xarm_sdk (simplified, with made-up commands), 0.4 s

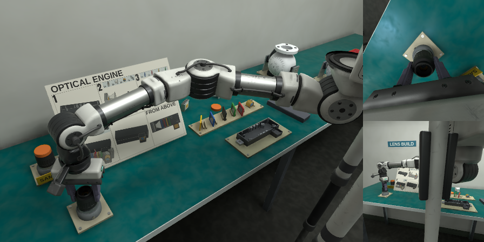R 693 492 70, 0 0 -100, 80 60 0, 49. Base. Camera 259 722 657, 43 -67 -60, -82 -57 5
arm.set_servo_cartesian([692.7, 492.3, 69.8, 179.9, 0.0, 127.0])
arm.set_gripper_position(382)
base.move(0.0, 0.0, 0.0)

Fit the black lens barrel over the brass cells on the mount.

arm.set_servo_cartesian([693.2, 493.4, 66.7, 180.0, -0.2, 90.8])
arm.set_gripper_position(337)
